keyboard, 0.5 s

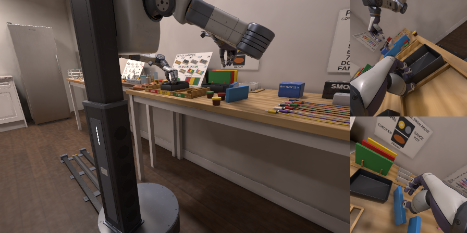R 291 28 1057, 9 98 16, 81 -17 57, 21, tips 15 29 125, 24 65 125, 6 64 125, -10 40 66, -21 40 59. L -27 151 1269, 18 96 -23, -61 29 73, 15, tips 15 -32 124, 23 -61 125, 7 -61 125, -10 -40 66, -22 -39 59. Base. Camera 1069, -1 30 95, 100 4 0

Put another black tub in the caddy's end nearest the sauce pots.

R> a42 r21 w46 k2 q8 l3 x1 L> x1
